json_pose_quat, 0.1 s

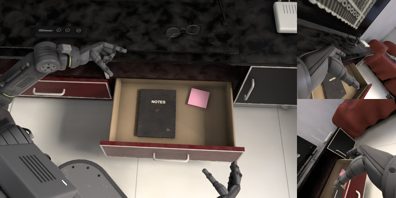R 476 -154 357, 42 90 -7, 87 -42 -24, 81, tips 13 -10 103, 18 89 104, 3 90 105, -11 90 102, -24 88 86. L 444 266 490, 38 -86 -33, -88 -45 14, 61, tips 13 11 103, 13 -89 104, 5 -37 63, -8 -34 56, -18 -32 50. Camera 186 -212 1287, 27 36 -89, 75 -66 -4
{"right": {"position": [0.476, -0.154, 0.357], "rotation": [0.434, -0.659, -0.315, -0.527], "gripper": 0.081, "thumb": [0.013, -0.010, 0.103], "index": [0.018, 0.089, 0.104], "middle": [0.003, 0.090, 0.105], "ring": [-0.011, 0.090, 0.102], "little": [-0.024, 0.088, 0.086]}, "left": {"position": [0.444, 0.266, 0.490], "rotation": [0.349, 0.716, -0.393, 0.459], "gripper": 0.061, "thumb": [0.013, 0.011, 0.103], "index": [0.013, -0.089, 0.104], "middle": [0.005, -0.037, 0.063], "ring": [-0.008, -0.034, 0.056], "little": [-0.018, -0.032, 0.050]}}

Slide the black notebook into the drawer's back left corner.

{"left": {"position": [0.469, 0.208, 0.430], "rotation": [0.314, 0.741, -0.453, 0.384], "thumb": [0.013, 0.010, 0.103], "index": [0.014, -0.089, 0.104], "middle": [0.005, -0.036, 0.063], "ring": [-0.009, -0.034, 0.056]}}
